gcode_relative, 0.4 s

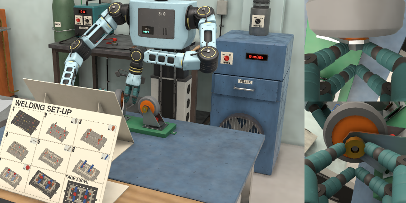R 392 -114 893, -36 93 -7, 63 19 -75, 20, tips 19 -18 131, 19 18 131, -19 6 127, -19 -7 127. L 377 -11 906, 4 -17 -99, -97 -25 0, 13, tips 18 15 131, 19 -14 130, -19 -4 130, -19 7 130. Base. Camera 1913 783 1495, -86 -38 -33, -41 91 1

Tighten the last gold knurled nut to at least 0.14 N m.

T1 G91 G1 X-2.4 Y-0.5 Z3.5 A-3.8 B12.2 C-0.4 S5.6
T2 G91 G1 X0.0 Y0.0 Z0.0 A0.0 B0.0 C0.0 S0.0
T2 M100 (index) 0.0 -0.1 1.0
